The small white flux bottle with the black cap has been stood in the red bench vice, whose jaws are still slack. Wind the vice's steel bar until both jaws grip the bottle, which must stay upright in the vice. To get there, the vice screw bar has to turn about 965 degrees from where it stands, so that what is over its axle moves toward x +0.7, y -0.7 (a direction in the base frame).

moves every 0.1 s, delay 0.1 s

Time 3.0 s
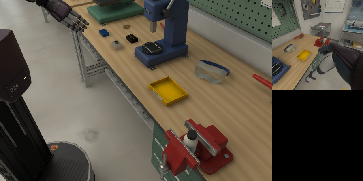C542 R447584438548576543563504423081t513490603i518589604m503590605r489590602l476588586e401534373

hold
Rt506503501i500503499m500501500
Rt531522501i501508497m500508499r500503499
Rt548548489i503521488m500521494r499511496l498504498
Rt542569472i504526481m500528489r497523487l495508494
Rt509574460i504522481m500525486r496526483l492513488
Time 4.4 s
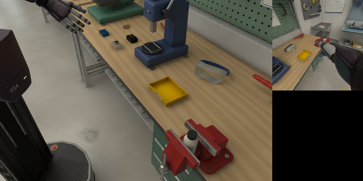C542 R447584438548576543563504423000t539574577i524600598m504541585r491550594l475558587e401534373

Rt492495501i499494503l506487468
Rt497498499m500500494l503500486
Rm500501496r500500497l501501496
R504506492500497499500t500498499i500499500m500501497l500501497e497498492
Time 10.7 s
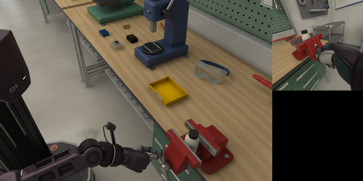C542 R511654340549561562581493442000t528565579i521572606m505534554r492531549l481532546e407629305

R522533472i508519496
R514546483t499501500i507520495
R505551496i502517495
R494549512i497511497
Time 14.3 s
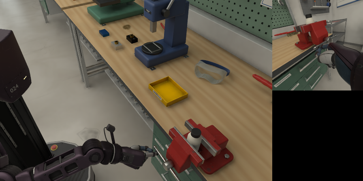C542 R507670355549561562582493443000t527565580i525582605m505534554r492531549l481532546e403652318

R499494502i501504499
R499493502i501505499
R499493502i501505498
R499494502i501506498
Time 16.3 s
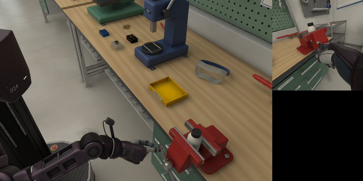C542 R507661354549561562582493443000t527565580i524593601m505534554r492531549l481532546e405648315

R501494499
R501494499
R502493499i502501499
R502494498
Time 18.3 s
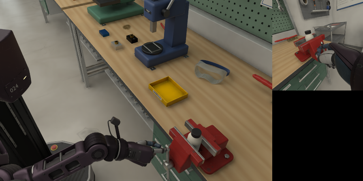C542 R512653348549561562582493443000t527565580i523589603m505534554r492531549l481532546e409642313

R504497494i502507497
R505498493
R505498493
R506498492i502514495
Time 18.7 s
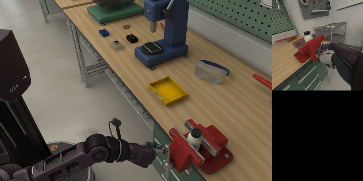C542 R513653347549561562582493443000t527565580i523584605m505534554r492531549l481532546e409641313

R506498492i502516494
R506499492i502519492
Ri503521491
R505499493i503523491
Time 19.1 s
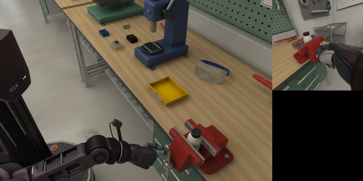C542 R514653346549561562582492443000t527565580i523580606m505534554r492531549l481532546e410640313

Ri502524490
Ri502524489
Ri502523488
Ri501522488
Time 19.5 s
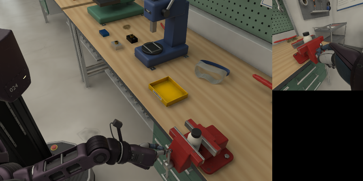C542 R514653346549561562582492443000t527565580i524586605m505534554r492531549l481532546e410640313

R500500497i501522487
R493501504i501522487e494508501
R484502505i501521487e487510497
R475502498i500514489
R467498488i499509492
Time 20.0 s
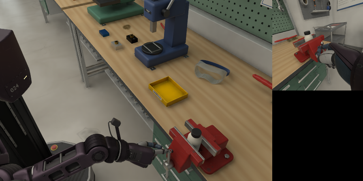C542 R511653347549561562582492443000t527565580i526601598m505534554r492531549l481532546e405643312

R462492480i498506494
R461486479i499496502
R465482482i499488508
R475484488i499487508
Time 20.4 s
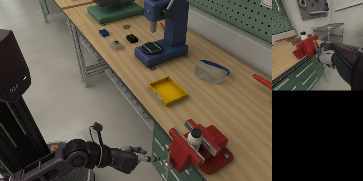C542 R497650340550561562581492442000t527565580i525604595m505534554r492531549l481532546e393640303

R487490495
Ri500495503
hold
hold
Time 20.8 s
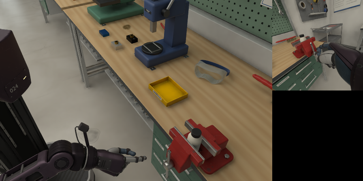C542 R492647338549561562582493443000t527565580i524593602m505534554r492531549l481532546e390638300

R499500501
hold
hold
hold
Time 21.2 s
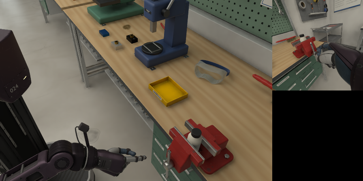C542 R492647338549561562582493443000t527565580i524592602m505534554r492531549l481532546e390638300

hold
hold
hold
hold
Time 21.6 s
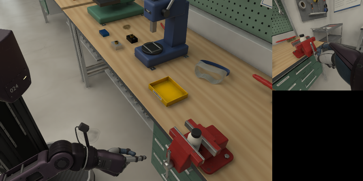C542 R492647338549561562582493443000t527565580i524592602m505534554r492531549l481532546e390638300

done
